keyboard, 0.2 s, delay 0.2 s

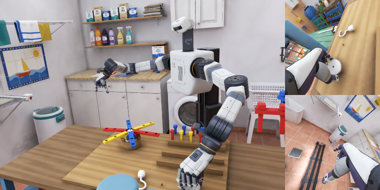R -334 419 1628, -2 100 -2, -80 0 59, 72, tips 16 -12 123, 15 105 123, 6 43 75, -10 40 66, -22 39 59. L 128 532 669, 0 100 0, 92 0 38, 34, tips 15 -12 124, 16 -79 125, 6 -44 71, -10 -40 63, -21 -39 57. Base. Camera 570, -2 28 96, 100 8 0

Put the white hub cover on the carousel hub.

R> x1 L> a23 r17 w36 e7 x15 middle 0 0 -2 ring 0 0 -2 little 0 0 -1
